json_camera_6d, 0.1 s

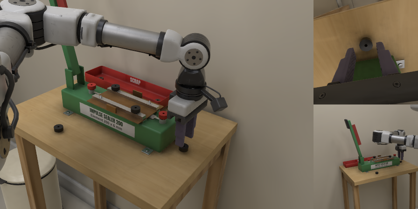R 69 80 769, -5 86 50, -57 39 -72, 36. Base. Camera 487, 5 -87 -49
{"arm": {"position": [0.069, 0.080, 0.769], "rotation": [0.817, 0.324, -0.477, -0.575, 0.387, -0.721], "gripper": 0.036}, "base": [0.000, 0.000, 0.000]}

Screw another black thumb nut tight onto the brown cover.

{"arm": {"position": [0.068, 0.088, 0.772], "rotation": [0.817, 0.317, -0.481, -0.574, 0.379, -0.726], "gripper": 0.036}, "base": [0.000, 0.000, 0.000]}
